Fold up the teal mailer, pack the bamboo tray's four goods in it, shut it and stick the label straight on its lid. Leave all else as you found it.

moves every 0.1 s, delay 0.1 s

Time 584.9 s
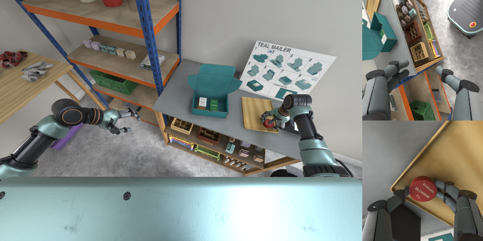C560 R636665343512599509440500580049t500467645i512532647m488533647e616607259 L448628322549582529439556444055t500537646i512465646m488465646e379594237 E500560

R500456499
R499452499
R487459507500497500500
R467472520500492500500
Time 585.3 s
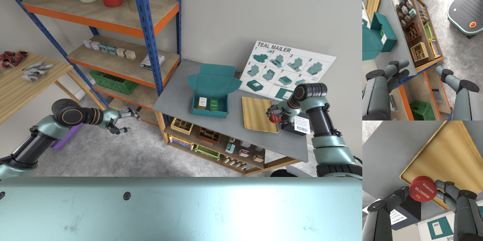C560 R636648344513599510439500579049t500467645i512532647m488533647e622601259 L448628322549582529439556444055t500537646i512465646m488465646e379594237 E500560

R451484530500488500500
R442492536500485500500
R438498536500484500500
R438500532500484500500
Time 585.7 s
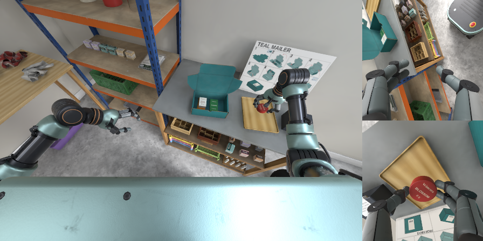C560 R614642357510599512425500566049t500467645i512532647m488533647e608608272 L448628322549582529439556444055t500537646i512465646m488465646e379594237 E500560

R440500526500483500500
R439500521500481500500
R440501516500481500500
R439502514501481500500
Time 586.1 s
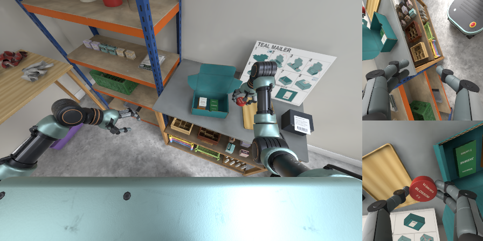C560 R588643368507599514410500544049t500467645i512532647m488533647e584612285 L448628321549582529439556444055t500537646i512465646m488465646e379594237 E500560

R439502513501481500500
R440502512500480500500
R452500510500484500500
R478499504
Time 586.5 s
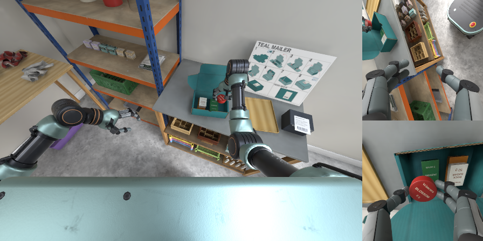C560 R561644374503599515401500517049t500467645i512532647m488533647e563612289 L448628321549582529439556444055t500537646i512465646m488465646e380594237 E500560

hold
R502500498501500501500
hold
R501499499
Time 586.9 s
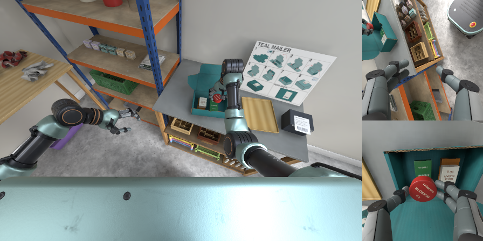C560 R558644374502599516401500514049t500467645i512532647m488533647e559611290 L448628321550582529439556444055t500537646i512465646m488465646e379594237 E500560

hold
hold
R502499500
hold
